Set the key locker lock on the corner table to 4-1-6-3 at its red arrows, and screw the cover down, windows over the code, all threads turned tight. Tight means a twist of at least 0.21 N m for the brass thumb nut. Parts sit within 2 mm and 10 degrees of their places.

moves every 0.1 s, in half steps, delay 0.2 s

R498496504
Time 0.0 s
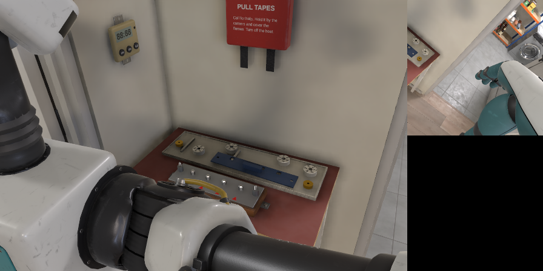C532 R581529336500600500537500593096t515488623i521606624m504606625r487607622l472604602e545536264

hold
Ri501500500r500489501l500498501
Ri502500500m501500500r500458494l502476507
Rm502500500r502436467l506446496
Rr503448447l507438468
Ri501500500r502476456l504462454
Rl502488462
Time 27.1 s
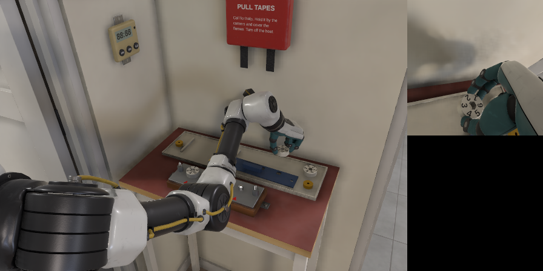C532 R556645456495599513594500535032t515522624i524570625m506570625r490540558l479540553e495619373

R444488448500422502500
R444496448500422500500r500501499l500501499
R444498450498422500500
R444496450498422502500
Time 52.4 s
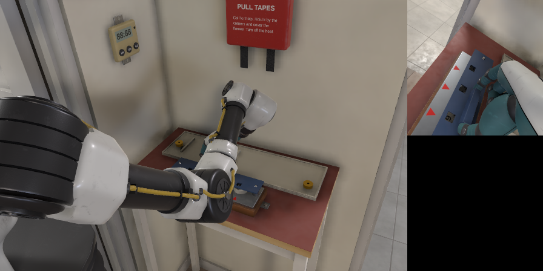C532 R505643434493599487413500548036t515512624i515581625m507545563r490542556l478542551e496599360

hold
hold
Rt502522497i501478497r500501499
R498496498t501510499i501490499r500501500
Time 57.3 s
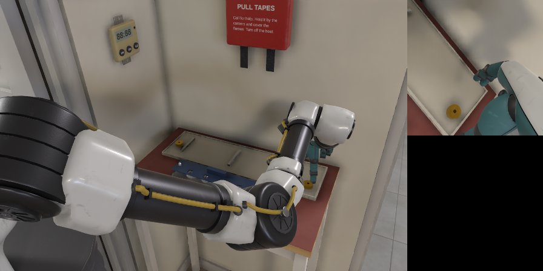C532 R569641428500600500517500599088t515494624i523597625m506598626r490541566l478539559e517593340

R498518498t500513500i500488500m500488500
R498520498t500513500i500488500m500488500
R496518498t500511500i500495500m500488500
R496518498t500503500i500495500m500495500
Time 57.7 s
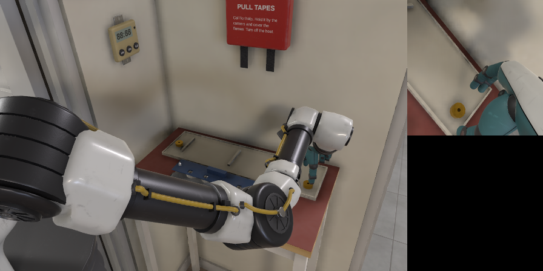C532 R569645428500600500517500599057t515510624i524580625m506584625r490541566l478539559e516594341

R498518498t500502500m500495500
R498516498t500499500i500499500m500499500
R496514498t500506499i500497499m500496499r500500499
R496512498t500501500i500499500m500499500r499500500
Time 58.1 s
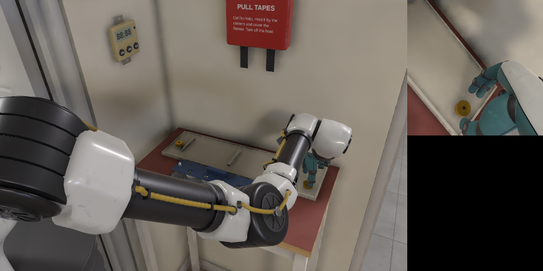C532 R569650428500600500517500599040t515518624i524573625m506575625r490541566l478539559e515594343

R498512498t500508499i500496500m500496499r500500499
R498512498t499500500i500501500m500500501r500499500
R498510498i500501500m500501500
R498506496r500500501
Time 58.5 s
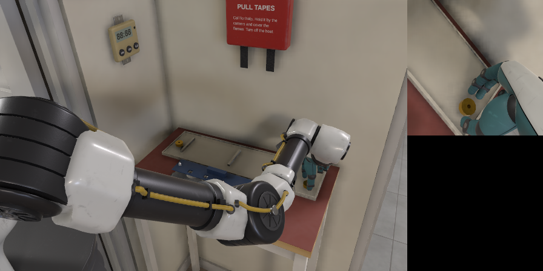C532 R569654428500600500517500599034t515522624i524571625m506571625r490540566l478539559e514595344

R496500498t500498500m500501500
R496498498
hold
hold
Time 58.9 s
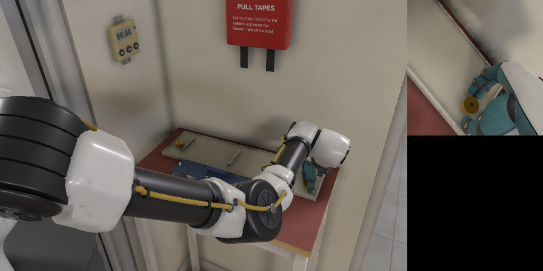C532 R569656428500600500517500599035t515522624i524572625m506572625r490540566l478539559e513595345

Rt500507500i500494500m500493500
Rt500511500i500489500m500488500
Rt500511500i500489500m500488500
Rt500510500i500490500m500495500
Rt501503499i500499499m500498499r500500499
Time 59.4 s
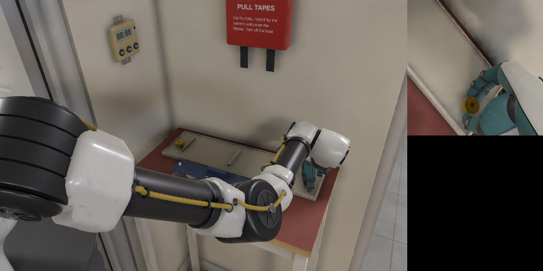C532 R569656428500600500517500599022t515527624i524565625m507565626r490540567l478539559e513595345

Rt501510497i499497498m499496497r500500497l501501499
Rt502515495i498495497m499493496l501501497
Rt501512496i499496498m500495497r500500497
Rt501512497i499493499m500493498r500500497
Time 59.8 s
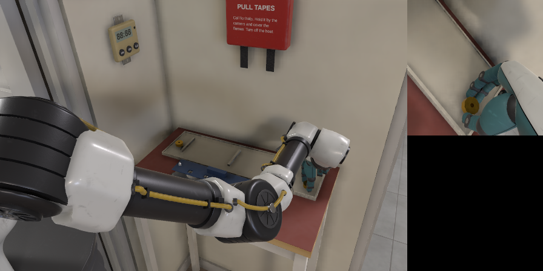C532 R569656428500600500517500599021t515528624i524564625m506564625r490540565l479539558e513595345

R496496498r500500497l500500498
Rr500500497l500500498
hold
R498494496i499494498r500500497l500501498
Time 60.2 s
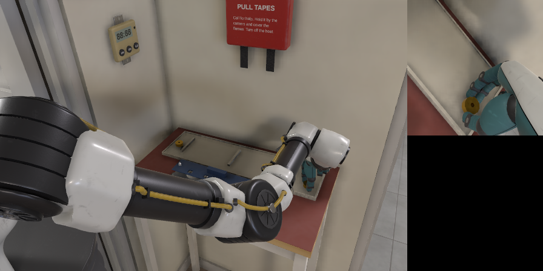C532 R569656428500600500517500599020t515528624i524563626m506564626r490540561l479540555e513595345

R498474496
R494448496500498498500
R484420495500492498500r500501498l500501498
R465408489500482500500
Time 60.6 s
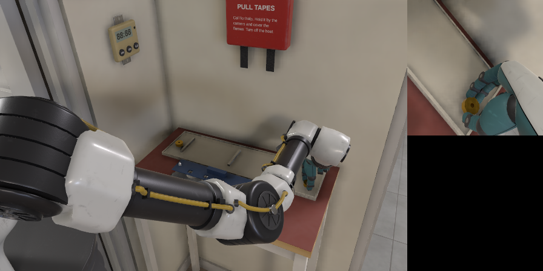C532 R569653427500600500516500599020t515528624i524563626m506563626r490540558l479541553e514595344

R432428481500462500500t501514496
R406458473500446500500t501516496i499493498m500492497r499501499
R390480470500438502500t501517495i499492498
R388492470500436502500t501518495m500491497r499502499
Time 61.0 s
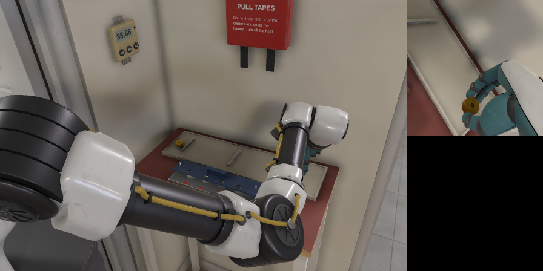C532 R559638425501600500497500600020t515528624i524563626m506563626r491541557l478542551e519594334

R394500472500438502500
R406504475498446502500i498492497m499491496
R435514483498462502500
R463520491500478502500
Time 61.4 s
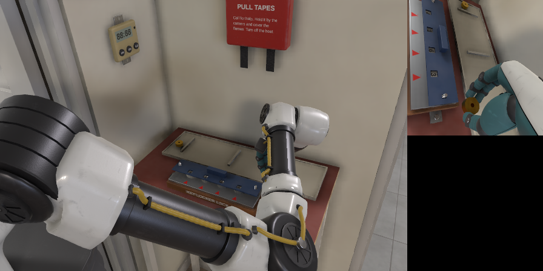C532 R537638419501600500454500589019t514529624i524563626m507564626r490543556l478542551e521594325

hold
R496502498t502512497i499495499m500493498
hold
hold
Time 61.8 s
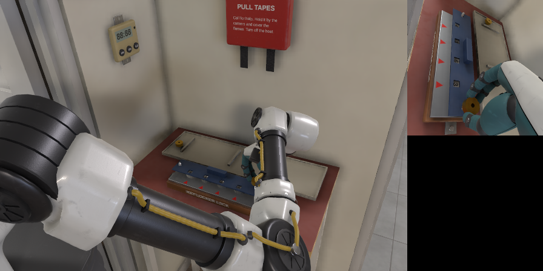C532 R530641417501600500442500582019t514529624i523563625m506563625r490543556l478542551e519597324

Rm500493497
hold
R496496500
hold
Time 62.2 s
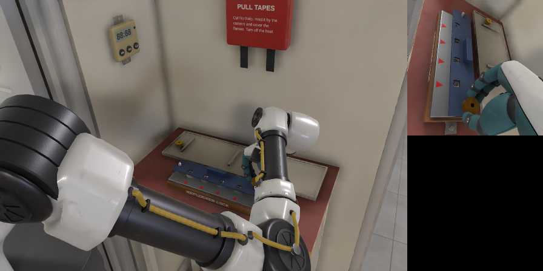C532 R530641417500600500442500582020t515528624i523563626m506563626r490543556l478542551e519597324

hold
R498496500
R498498500
R498500500
R496502500
R496502500
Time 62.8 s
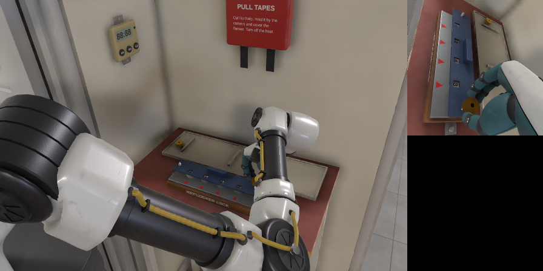C532 R530641417500600500442500582020t515528624i523563626m506563626r490543556l478542551e518597324

R498504500
R498504500
R498504498t500512497
R498504498
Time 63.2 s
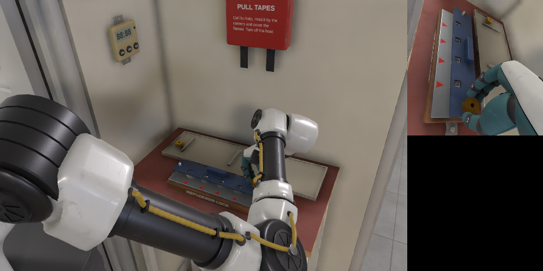C532 R530643417500600500442500582020t515528624i523563626m506563626r490543556l478542551e518598325

R498504498
hold
Ri500494498
hold
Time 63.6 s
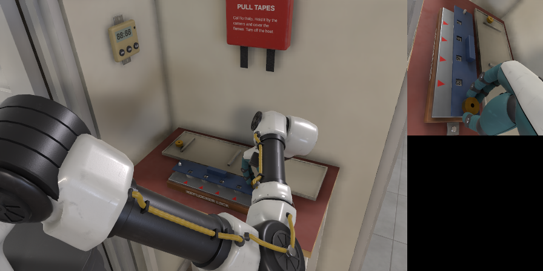C532 R530644417500600500442500582020t515528624i523563626m506563626r490543556l478542551e517598325

hold
R498498500500510500500
R498498498500524500500
R500500498500548500500t500514496
R500500498500572500500t502515496i498494498m500492497
R500500498500586500500t502518495i498492498m499490497
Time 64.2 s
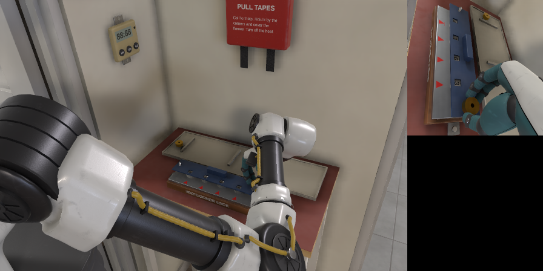C532 R530644417500600500449500586020t514528624i524563625m506564626r490543556l478542551e517599323

R500500500500590500500t502517495m499490496
R498500500500594498500
R498500500500600498500
R500500500500604498500
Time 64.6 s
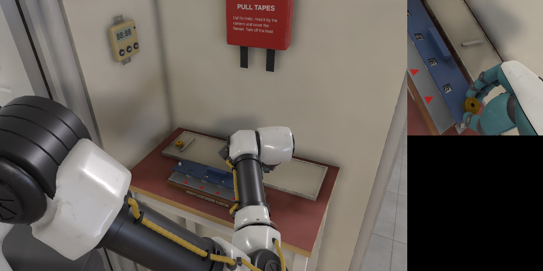C532 R530644417499600500504500600019t514529624i524563626m506564626r490543556l478542551e512604316

R500498500500604498500
R500498500498604500500
R500500500498604500500
R500500498498604498500
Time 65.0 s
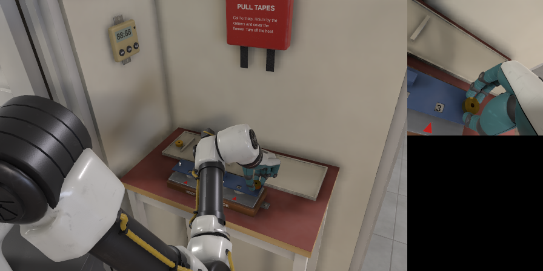C532 R530644417500600501571500571019t514529624i524563626m506563625r490543556l478542551e492616324

R498498498498602498500
R498498498498604500500
R498498498498604500500
R498498498498594500500t502516496i499494498m500493498
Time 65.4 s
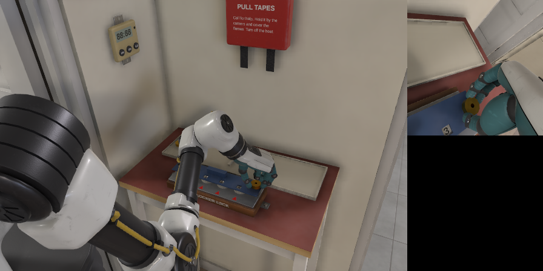C532 R530644417500600501600500503019t514528624i524562625m506563625r490543556l478542551e479617343

R498498498500556498500t503518495i499493498m500492497
R498498498500520498500t503517495i499494498
Rt504518495i499493498
hold
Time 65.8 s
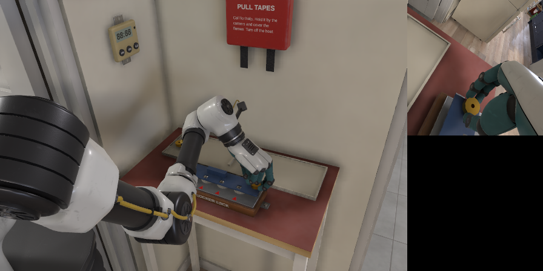C532 R530644417500600500583500444019t513528624i524562625m506563626r490543556l478542551e477609358

R498498498500494502500t502513497i499495499m500494498
R498498498500482500500t500504499i500499499m500498499
R500498498500462500500t499499500i500501500m500501500
R498498500500428500500t499497500i500503500m500504500
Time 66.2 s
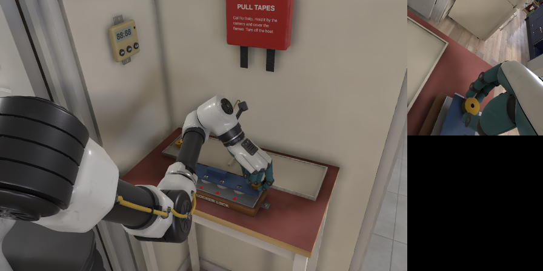C532 R530644417500600500583500444019t514528624i524562626m507563626r490543556l478542551e477609358

R498498498500400500500t499495500i500506500m500507500
R498496498502388500500t500493500i500511500m500509500r500499502l500500503
R500494498502386500500t501496500i499508500m500506500r500498506l501498505
R498494498502384498500i499504500r500499505l500499503
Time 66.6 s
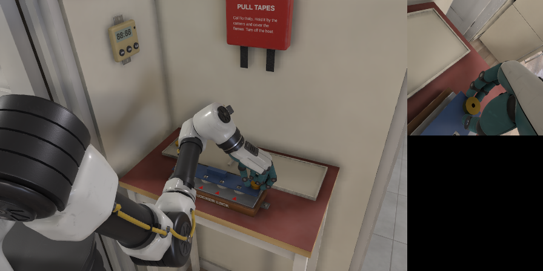C532 R530644417500600499599500488026t514525625i524565626m507567626r490543556l478542551e477615347

R498494500502386498500t501501500r501497504l501498505
R496494500502388500500i500499500r500498503
R496494502502390502500r500499503
R496494500502394502500r500500502l500500502
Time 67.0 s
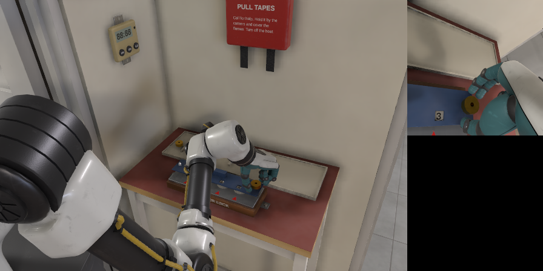C532 R530644417500600499582500557037t515520624i523573625m507573626r490541561l478540555e490617326

R496494500502400502500
R496494500502404502500r500501502
R498494502502406500500
R500494502500408500500
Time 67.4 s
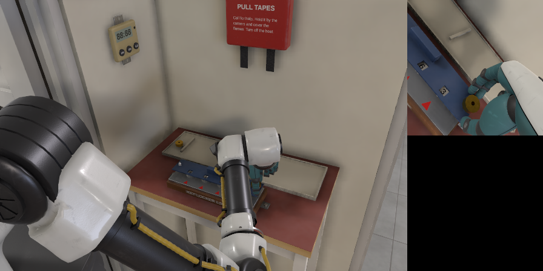C532 R530645416501600499509501600036t515521624i523572626m507573626r490539564l479539559e510606316

R498494502500408502500
R498494502500406502500
R498494502502400502500
R496494502500396502500
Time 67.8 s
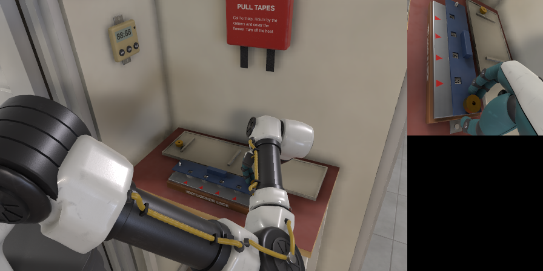C532 R530645416501600499444501583036t515521624i523572626m507573626r490540566l478539560e517599324

R494492502500424502500
R492492503500464500500
hold
hold
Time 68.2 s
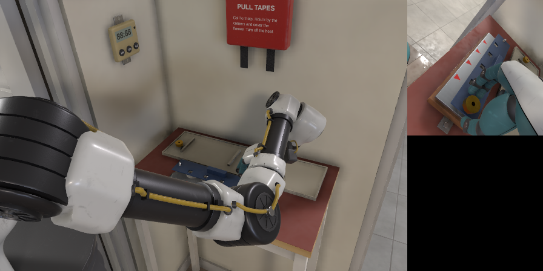C532 R530644417500600500405500531036t515521624i523572626m507573626r490540566l478539560e512595346

hold
R498496498
R498496500500504500500t500509500i500491500m500491500
R498498498500518500500t500512500i500488500m500487500
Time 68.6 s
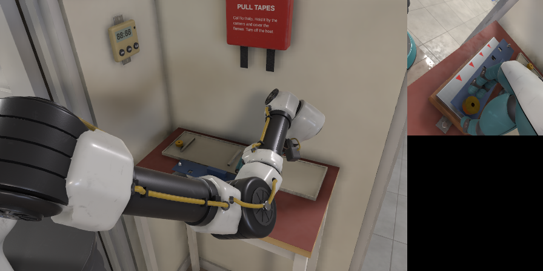C532 R530644417501600500404500527036t515521624i523572626m507573626r490540566l478539560e512595347

R498498498500540500500t500512500i500487500m500487500
R500498496500570500500t500502499i500499499m500500499
R500498496500592500500t502508497i499497498m499499498r500500498l500500499
R500498496500596500500t503515495i498494497m499496496r500500497l501500497
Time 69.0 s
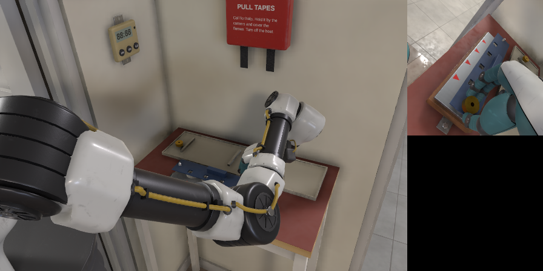C532 R530644417500600500408500540021t514528625i524564626m507564626r490540566l478539560e513596343

R496496498502594500500t503516495i498491497m499492496
R496496500502594500500t503516496i499489497m500491497r500500497
R496494500502592500500r500500497l501500498
R496494500502592500500l501500498
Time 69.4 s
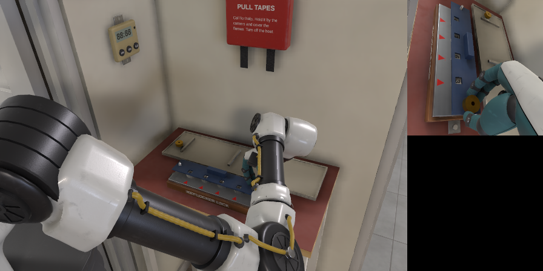C532 R531645417500600499453501588020t514530624i524565625m506565625r490540563l479539557e517599322

R496496500502596498500t503516495i498490497r500500497l500500498
R496496500500600498500m499493497l500500498
R496496502500608498500
R498496502500612498500t504516495r500501498l500501498
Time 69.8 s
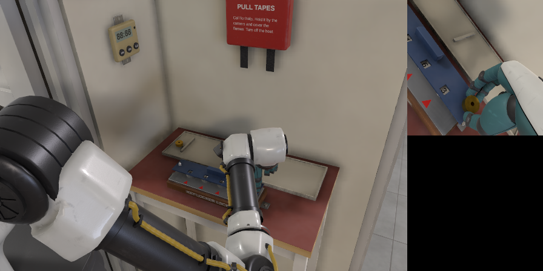C532 R530644417500600500519500598019t514530624i525564625m507564625r490540560l479539555e508607316

R498494502500614498500
R498494502500616498500
R500496502498616498500m500494498r499501498l500501498
R500494502498614498500
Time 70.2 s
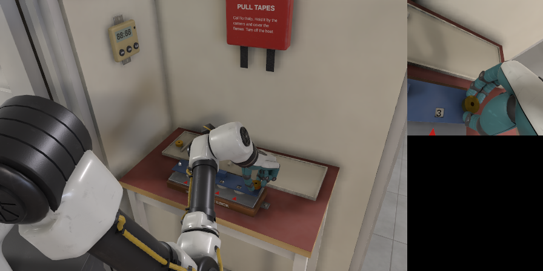C532 R530644417499600500584501555019t515529624i524564625m506563625r490541558l479540553e487618329

R500494502498614498500
R500494502498612498500m500495498r500502499
R500494502498578498500
R500494500500534498500
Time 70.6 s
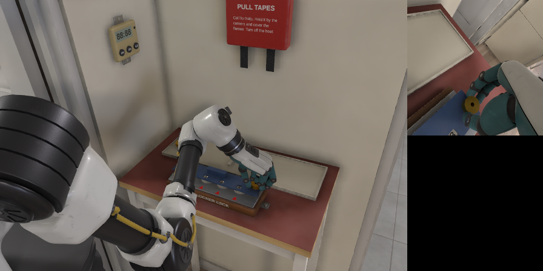C532 R530645417499600500597501475019t514529624i524563625m506562625r490541556l478541551e477614350

hold
hold
R498496498
hold
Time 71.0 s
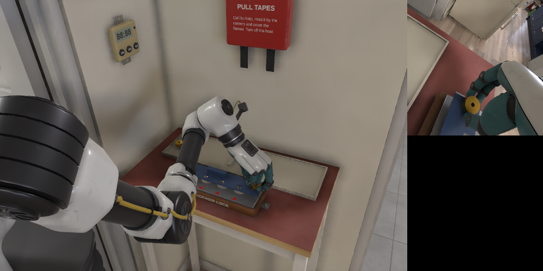C532 R530645417500600500582500443019t513529624i524563625m506563625r490543556l478541551e477609358

hold
hold
R498496498
hold
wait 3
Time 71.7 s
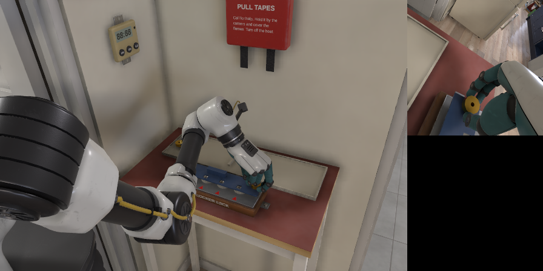C532 R530645417500600500582500443019t514529624i524564625m506563625r490543556l478541551e477609358

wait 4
R500494500500486500500t503512497i499494499m500497499
R502494500500464500500t501503500i500499500m500499500
R502494500500432500500t500498500i500501500m500502500
R502496500500404498500t499497500i500503500m500504500
R500496498500390498500t499494500i500507500m500508500r500499501l500500501
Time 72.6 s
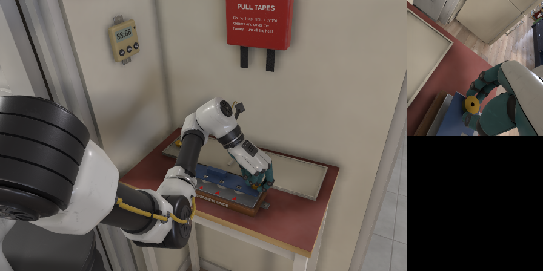C532 R530644417499600500589500454020t515528624i524564626m506563625r490543556l478541551e477611355

R498496498502386500500t500493500i500507500m500509500r500498504l500499503
R498496498502386500500t500494499m500506500
R496496498502388500500t500498500m500502500r500499507l501498506
R496496498500388500500t500501500r500499505l500500504
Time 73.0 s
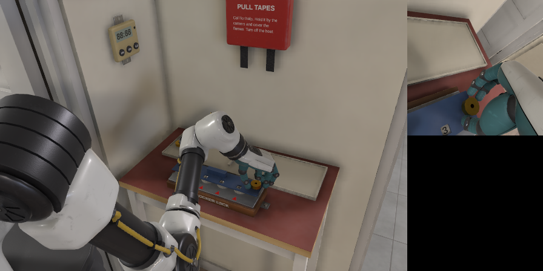C532 R530644417500600499596500527033t514522625i524570626m506570625r490542557l478541552e481618337

R496496500500390502500r500500504l500500503
R496496500502394502500r500500502l500500502
R498496500502398502500r500500502l501499502
R498496500500404502500l501499502
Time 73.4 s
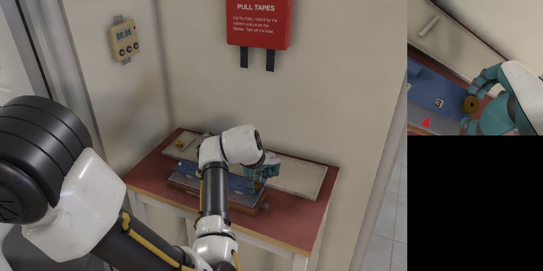C532 R530644417501600499546501589036t515521625i524572625m506572625r490540564l478540557e500613319

R498496500500408502500
R498496500500408502500r500500501
R500496500500408502500
R500496500500406502500
